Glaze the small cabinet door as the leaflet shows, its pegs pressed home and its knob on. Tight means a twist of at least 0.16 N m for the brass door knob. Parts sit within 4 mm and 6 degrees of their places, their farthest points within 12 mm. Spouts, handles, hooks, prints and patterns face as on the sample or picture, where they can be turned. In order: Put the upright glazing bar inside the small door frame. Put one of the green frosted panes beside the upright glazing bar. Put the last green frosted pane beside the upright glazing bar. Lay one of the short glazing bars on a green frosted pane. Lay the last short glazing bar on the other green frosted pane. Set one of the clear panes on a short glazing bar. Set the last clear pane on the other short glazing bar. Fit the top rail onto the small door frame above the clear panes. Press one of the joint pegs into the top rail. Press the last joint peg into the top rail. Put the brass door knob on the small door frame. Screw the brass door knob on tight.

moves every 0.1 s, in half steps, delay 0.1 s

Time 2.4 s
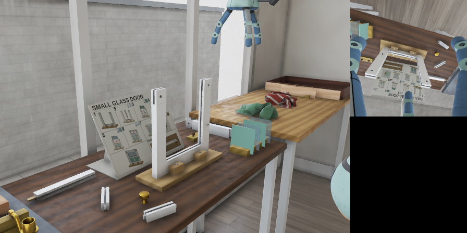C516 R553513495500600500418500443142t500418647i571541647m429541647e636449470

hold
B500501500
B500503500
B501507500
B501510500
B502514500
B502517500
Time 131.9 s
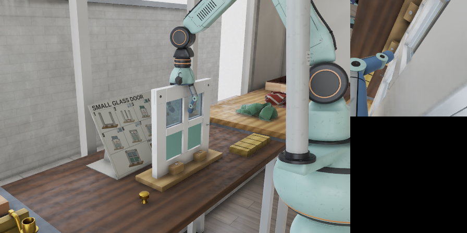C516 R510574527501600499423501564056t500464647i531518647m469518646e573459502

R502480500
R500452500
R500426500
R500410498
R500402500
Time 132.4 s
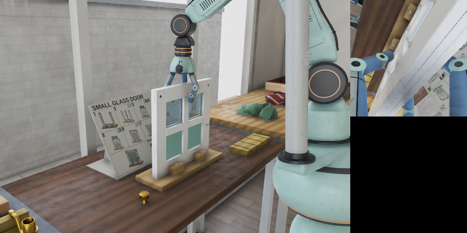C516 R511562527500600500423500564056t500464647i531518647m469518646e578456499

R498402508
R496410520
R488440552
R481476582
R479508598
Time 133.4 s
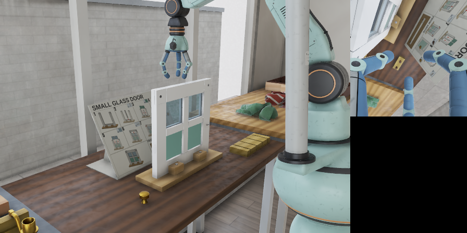C516 R505550561500600499423501564056t500464647i531518647m469518646e573462510

R493560584
R493560582
R493558582
R495556578
R497546564
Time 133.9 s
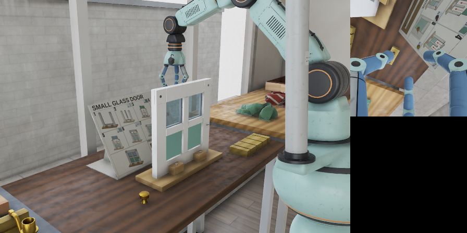C516 R503566584501600499423501564056t500464647i531518647m469518646e564476525

R498532544
R498516522
hold
hold
R500498498500500500500
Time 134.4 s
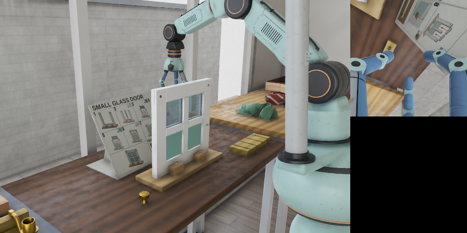C516 R503572592500600500423500564056t500464647i531518647m469518646e561484532

hold
R500500500 B499500500
B493495500
B484487500
B475480500
B472477500
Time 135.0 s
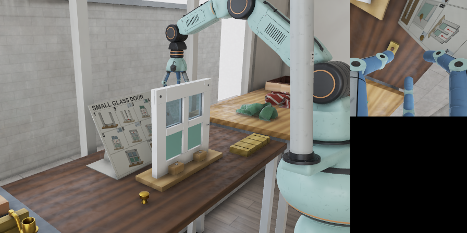C516 R510572590501600499423501564056t500464647i531518647m469518646e568484530

B475480500
B485488500
hold
hold
hold
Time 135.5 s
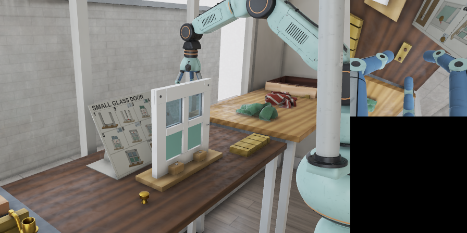C516 R519572587500600499423501564056t500464647i531518647m469518646e577484528

hold
hold
hold
hold
R502518506t500506500i494497500m505497500
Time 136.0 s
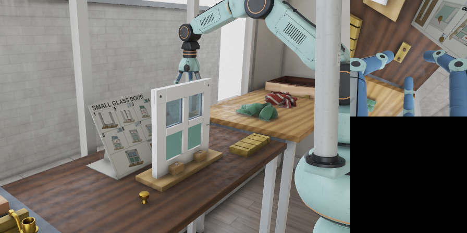C516 R519572587500600499423501564056t500464647i531518647m469518646e577484528

R508536514t500512500i489494500m510494500
R512560524t500512500i489493500m510494500
R514578530t500505500i496497499m504497500
R516586534t500509497i489493495m511494496
R518588534t500503500i497498500m504498500
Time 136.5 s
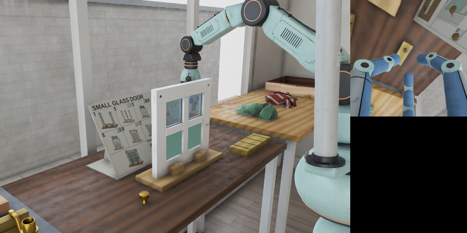C516 R522587593500600499423501564033t500476647i521512646m478513646e575490532

R518588534t500510496i488493495m512493495
R518590532t500499501i502501502m499500502
R514586526t500508497i490495495m510494495
R510576518t500496503i505503503m495503503
R504562510t500496502
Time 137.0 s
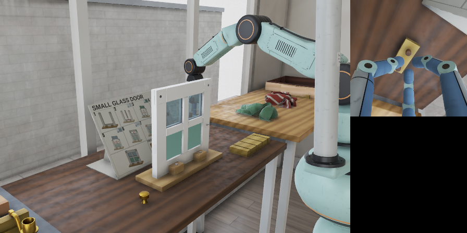C516 R527612602500600499423501564012t500484644i511507643m489507643e573508542

R502548502
R500524500
hold
hold
hold
R500508500
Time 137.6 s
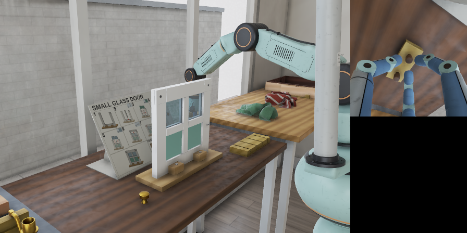C516 R527619602500600499423501564025t500479647i517510647m482510647e573512543

R500518500
R500522502
R500520502502502500500
R500514500
R500504498500500500500
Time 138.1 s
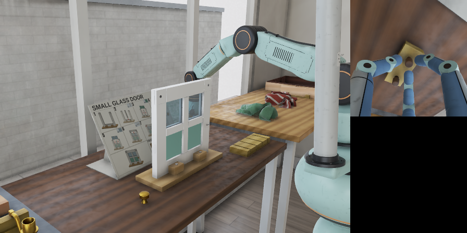C516 R527623602500600500424500565025t500479647i518510647m482510647e572514544

R500500500
hold
Rt500505500i496497500m504497500
hold
Rt500505500i496497500m505497500
Rt500505500i495498500m505497500
